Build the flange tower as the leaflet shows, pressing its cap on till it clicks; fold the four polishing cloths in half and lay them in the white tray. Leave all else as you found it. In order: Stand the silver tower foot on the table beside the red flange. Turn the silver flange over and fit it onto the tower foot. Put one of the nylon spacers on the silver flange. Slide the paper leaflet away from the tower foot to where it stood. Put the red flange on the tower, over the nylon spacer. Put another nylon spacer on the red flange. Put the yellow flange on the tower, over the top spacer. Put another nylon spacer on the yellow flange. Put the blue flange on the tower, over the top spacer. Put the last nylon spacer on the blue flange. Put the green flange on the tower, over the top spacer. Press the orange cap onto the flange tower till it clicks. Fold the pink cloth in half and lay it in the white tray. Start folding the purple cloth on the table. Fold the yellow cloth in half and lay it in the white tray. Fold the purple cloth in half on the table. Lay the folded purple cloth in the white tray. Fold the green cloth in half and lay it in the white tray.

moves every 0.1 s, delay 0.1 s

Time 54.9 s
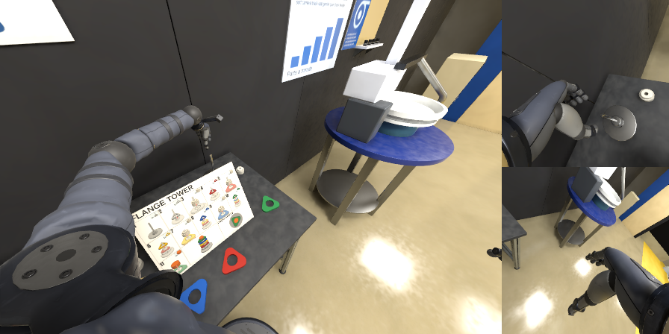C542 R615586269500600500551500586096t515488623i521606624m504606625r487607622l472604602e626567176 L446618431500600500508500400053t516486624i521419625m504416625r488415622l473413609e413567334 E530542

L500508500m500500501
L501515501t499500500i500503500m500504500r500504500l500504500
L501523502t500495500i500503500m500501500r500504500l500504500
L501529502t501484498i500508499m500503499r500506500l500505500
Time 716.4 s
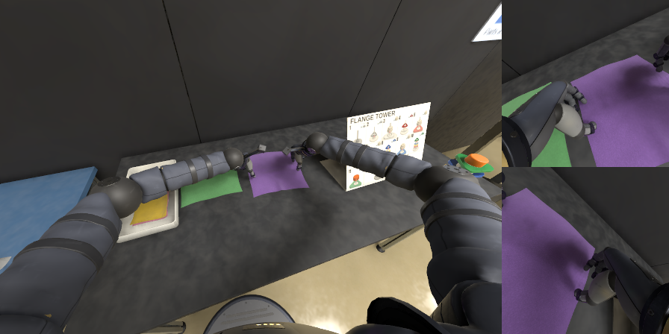C546 R553638389509600499482502598027t515517624i515576625m506543574r490540566l479539559e605572305 L502638380537593504517497402027t515483624i515424625m506457574r490460566l478461560e425579305 E492546

R500504500
hold
L500500500
hold
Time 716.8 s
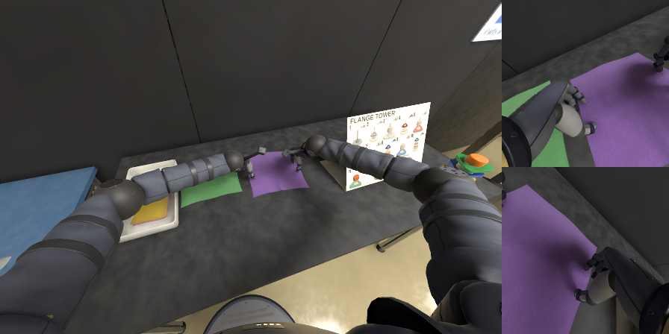C546 R553639389509600500482502598027t515517624i515576625m506543574r490540566l479539559e605573305 L502640380537593504518497402027t515483624i515424625m506457574r490460566l478461560e425580304 E492546

hold
R500501499
L500501499
R500502500 L500502499
R500502500 L500502500
L500502500
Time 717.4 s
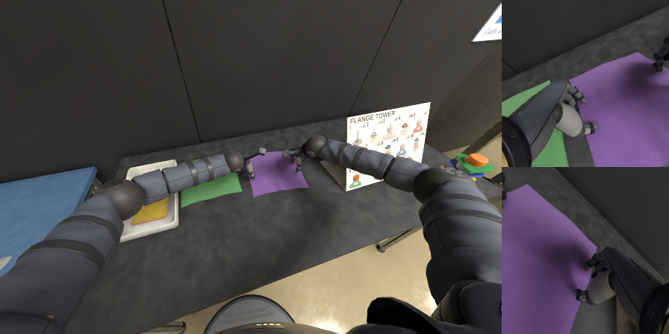C546 R553640389509600500482502598027t515517624i515576625m506543574r490540566l479539559e605573305 L503640379537593504517498402027t515483624i515424625m506457574r490460566l478461560e425580304 E492546

R500502500 Li500499500
L500503500
R500503500
Ri500501500 L500503500
hold
R500504500 L500504500i500498501
Ri500501501
Rt500505500i500496501 Lt500495500i500504500
